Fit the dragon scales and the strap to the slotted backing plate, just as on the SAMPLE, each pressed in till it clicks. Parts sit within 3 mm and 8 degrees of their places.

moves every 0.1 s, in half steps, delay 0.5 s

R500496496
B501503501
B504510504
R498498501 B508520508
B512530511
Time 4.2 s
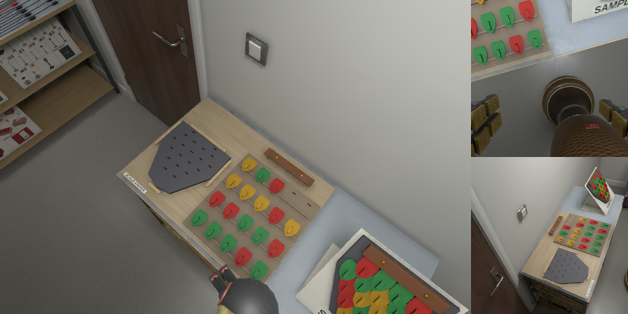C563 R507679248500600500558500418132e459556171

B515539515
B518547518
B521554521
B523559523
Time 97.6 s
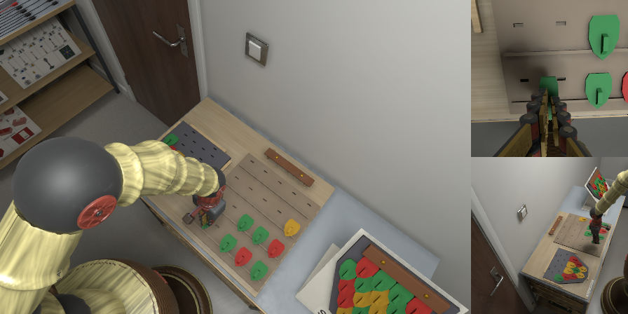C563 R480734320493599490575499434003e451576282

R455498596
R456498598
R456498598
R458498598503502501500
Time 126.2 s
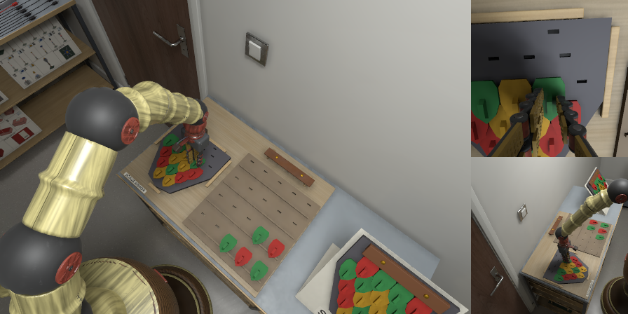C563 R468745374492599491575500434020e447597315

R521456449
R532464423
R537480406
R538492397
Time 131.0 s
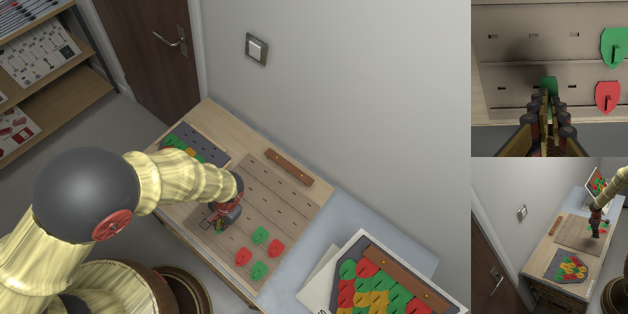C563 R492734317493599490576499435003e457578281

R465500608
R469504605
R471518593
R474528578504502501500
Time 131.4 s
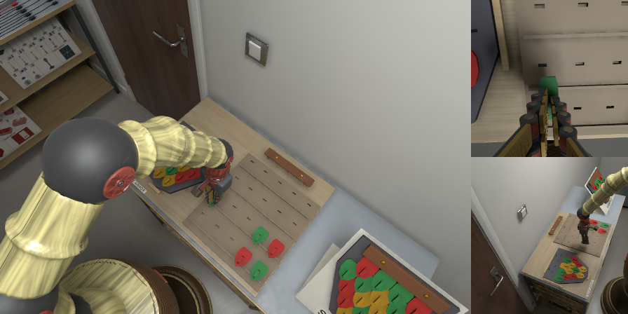C563 R486734337493599490576499435003e454582292

R486532547
R495528516
R499516498502500499500
hold
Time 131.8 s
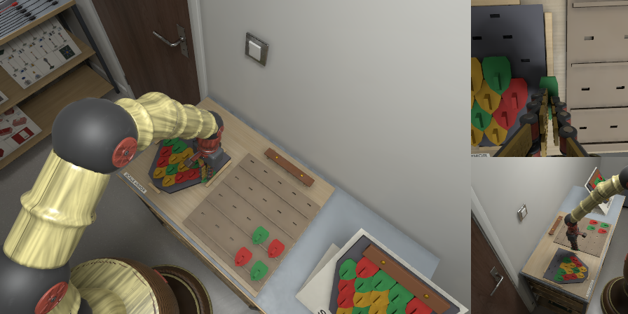C563 R479736359492599490575499434003e451588304

hold
hold
hold
R501498497
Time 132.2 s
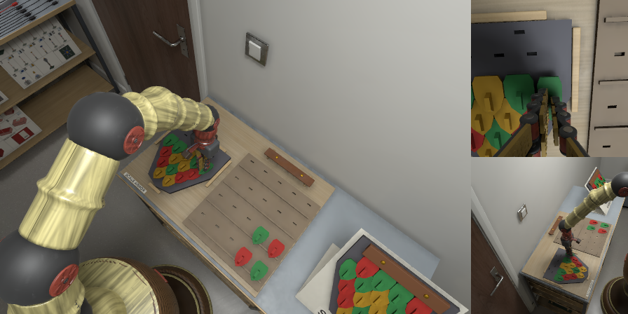C563 R477742365492599491575500434004e451593309

R503498495
hold
hold
hold
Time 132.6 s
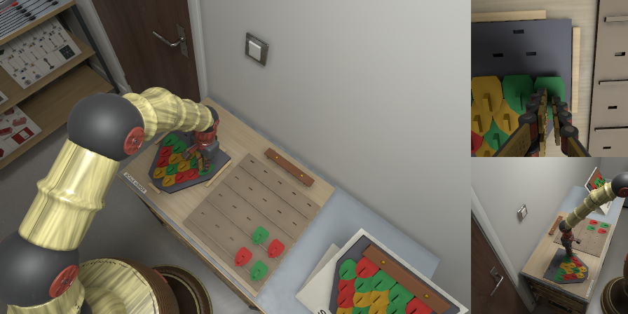C563 R477742365492599491575500434006e451593309

hold
R500500500
R502504499
R501506497
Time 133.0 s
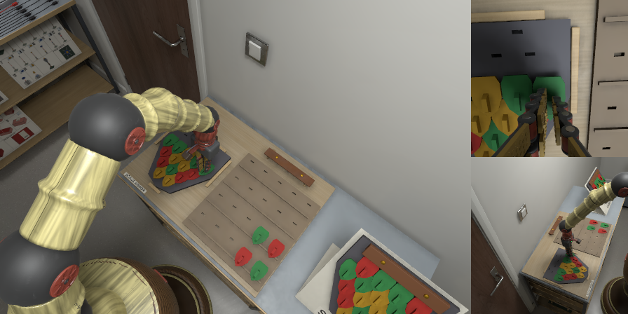C563 R477742365492599491575500434007e451593309

R501506497
R499506498498500501500
R499508498497500503500
R499510498
R501510497499500503500
R501512496497500503500
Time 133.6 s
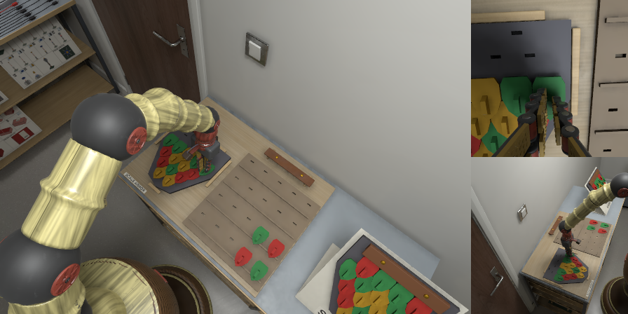C563 R478744365492599491575500434007e451595310

R501516496
hold
R499514496
hold
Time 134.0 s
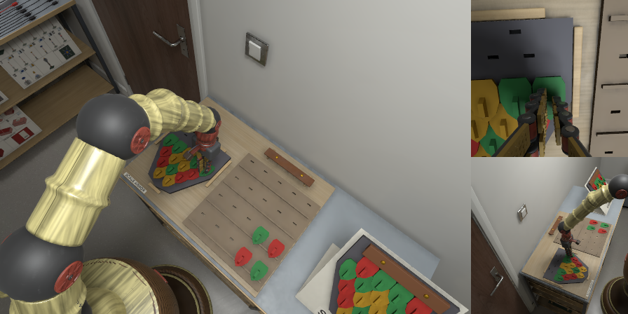C563 R478745365491599490575500434007e452596312

hold
R499504496501500497513
R499498496505500496500
R499496496505500496500
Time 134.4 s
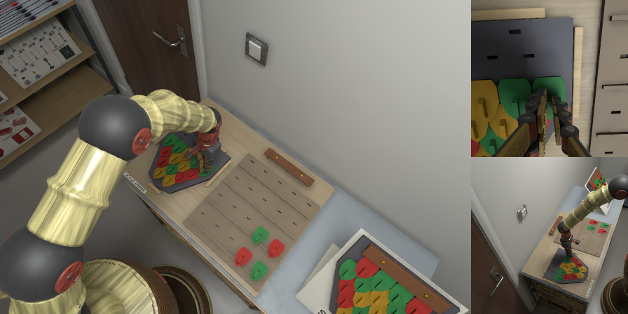C563 R478745365490599489575500434007e453597312

hold
hold
R499496496
hold
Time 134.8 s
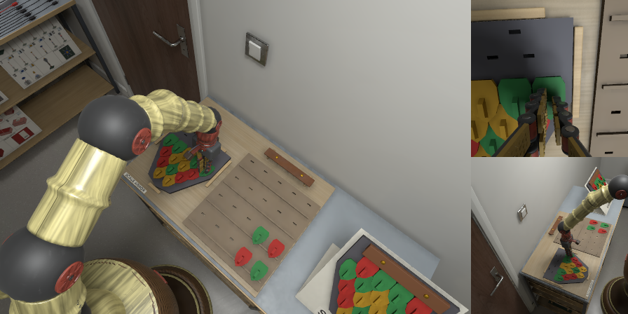C563 R478745365491599490575500434007e452596312

hold
R501486496
R504472492
R512458471
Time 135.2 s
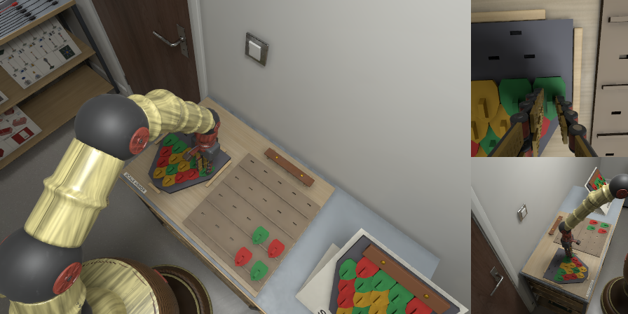C563 R477745365492599491575500434020e452595311

R522456445
R534468418
R542482402
R542494394
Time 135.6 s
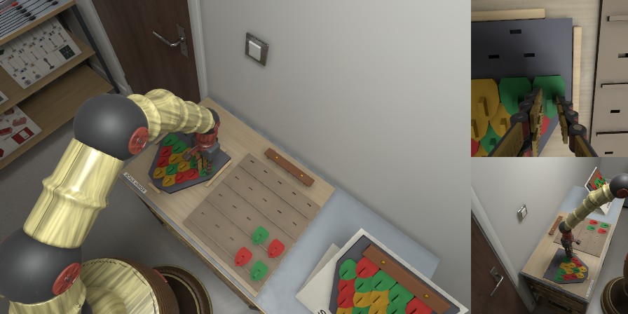C563 R478743365492599491575500434020e451594310

R542496396
R542498396
R542498394
R542496396
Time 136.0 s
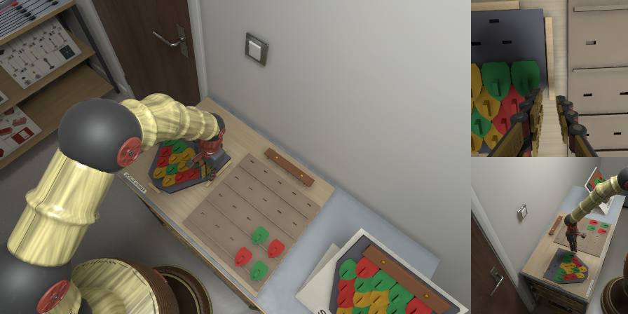C563 R485737347492599492575501434020e454586299

R544496395
R544498395
R542498394
R542498396
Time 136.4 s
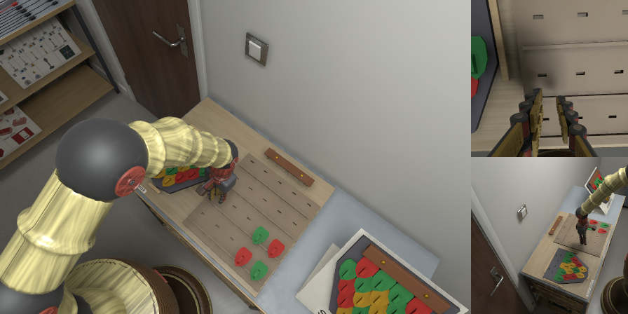C563 R494737325492599492575501434020e458582288

R543500398
R539508406
R533514418
R521520447
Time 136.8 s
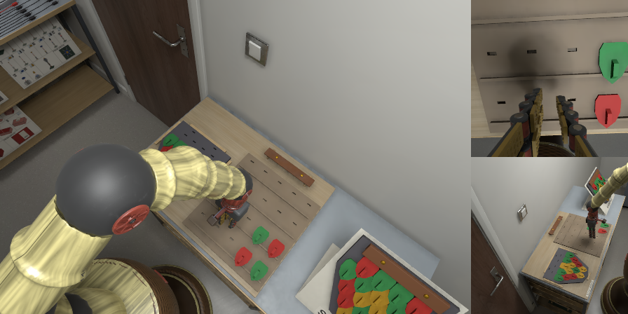C563 R501737306491599492575501433020e463579277

R509520476
R503514495
hold
hold
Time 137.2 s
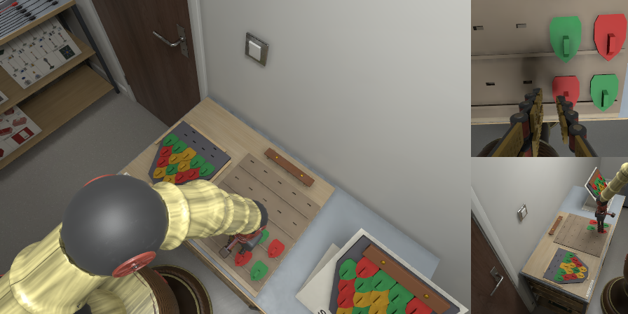C563 R509738287491599492575501434020e468579267

hold
hold
hold
R498496501
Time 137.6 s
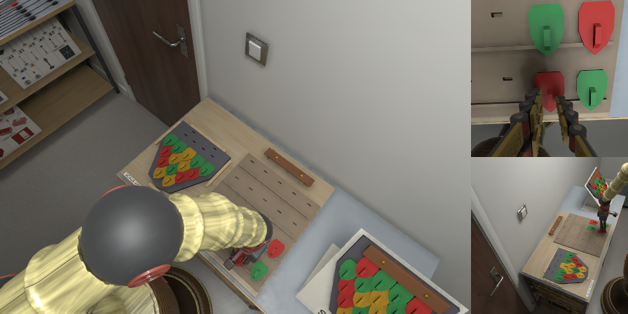C563 R511742284492599491575500434020e471581267

hold
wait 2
R500508500
R502516499500498500500
R501518497
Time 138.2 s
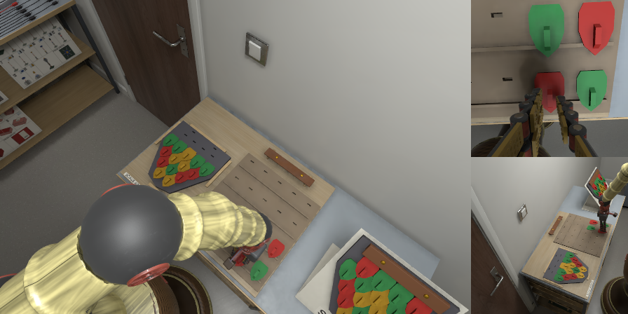C563 R511741284492599491575500434020e471581267

R499514498500498500480
R497508499
R497502499
hold
hold
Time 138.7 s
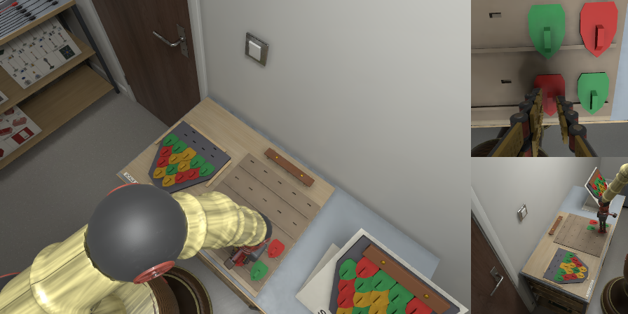C563 R511745284492599491575500434020e473583268

hold
hold
hold
hold
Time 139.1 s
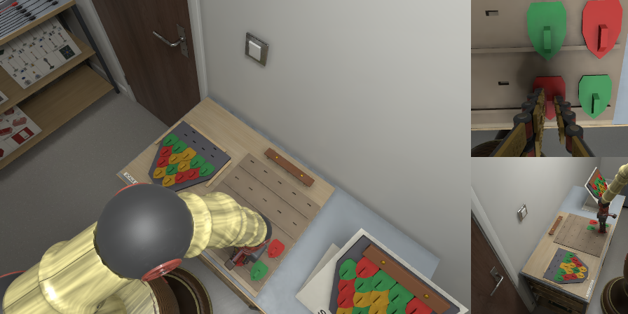C563 R511746284492599491576500435008e473584268

hold
R497486499
R496470501
R492450513
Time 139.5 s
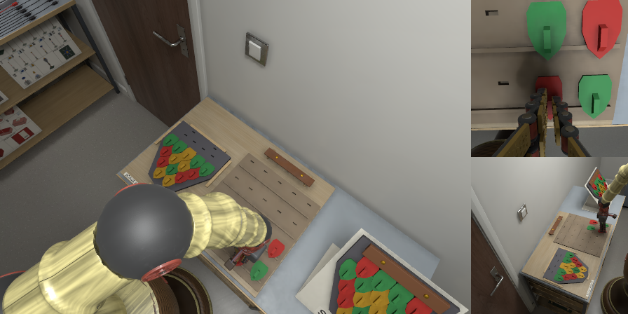C563 R511746284492599491576500435005e473584268

R481440531
R467452561
R454472586
R446490599
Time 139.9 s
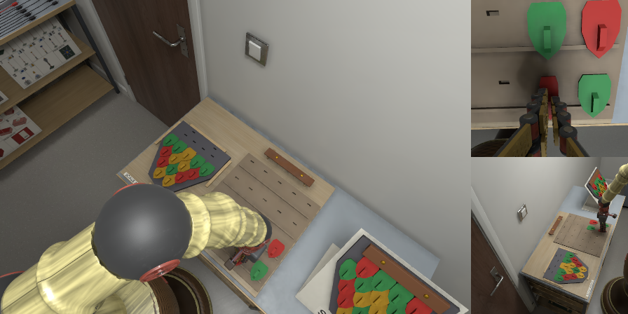C563 R511743284492599491576500435003e472582268

R446496601
R446498599
R445498597
R446498599
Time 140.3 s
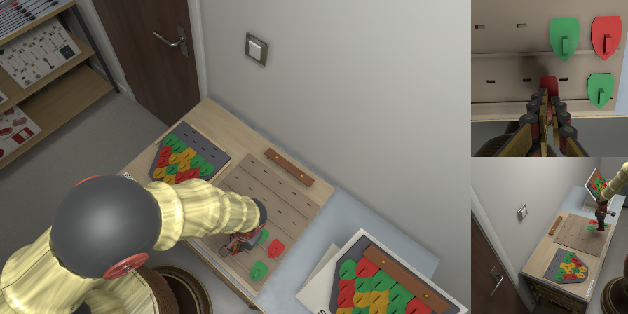C563 R505734296493599491576499435003e463577271

R446500599503502501500
R448498599
R448500599
R448498601
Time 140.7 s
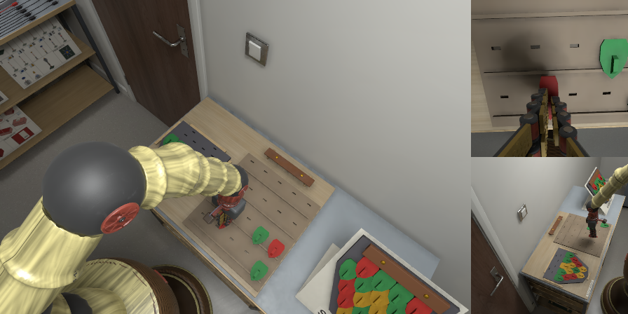C563 R493734320493599490576499435003e458578282

R448498599
R448498599
R448498599
R448498599
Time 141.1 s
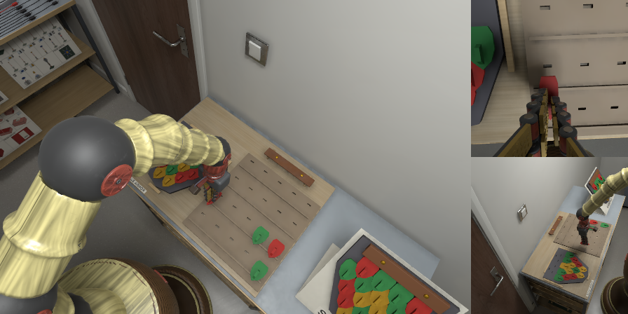C563 R482734341493599490575499434003e452581293

R448500599
R448498599
R448498599
R448500599
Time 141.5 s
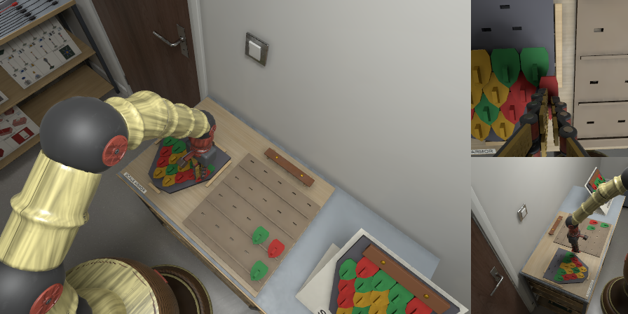C563 R473734360493599490575499434003e447586304

R449506596503502501500
R454516586
R462526571
R477530541
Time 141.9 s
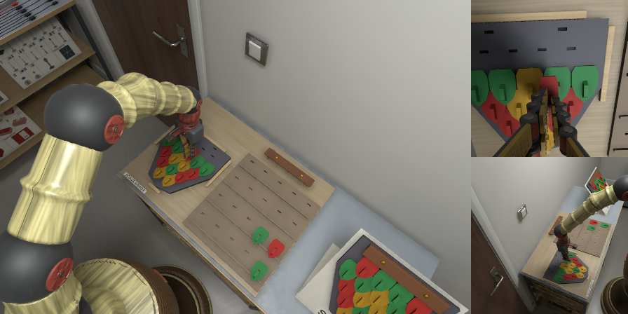C563 R462734381492599490575499434003e441593315

R492526513
R501514497
R503502495502500499500
hold
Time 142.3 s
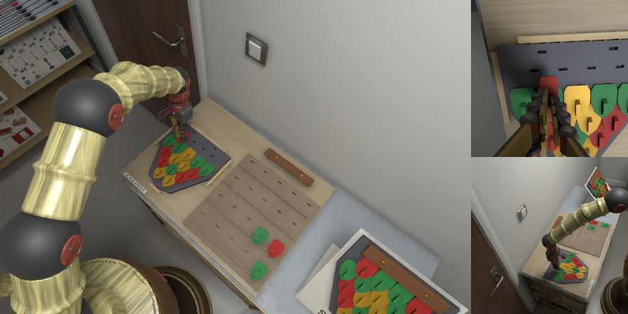C563 R452738400492599490575500434003e437603325

R499498498
hold
hold
R501496496
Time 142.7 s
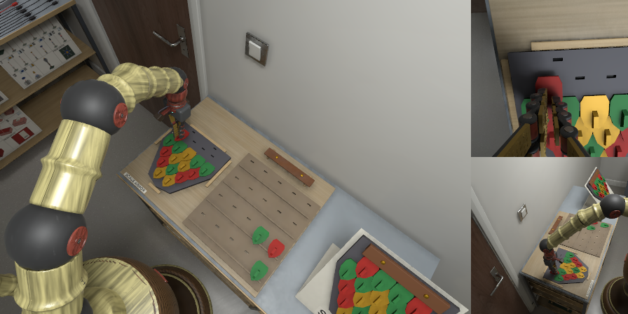C563 R451741402492599491575500434006e437606327

hold
R501496496
hold
hold
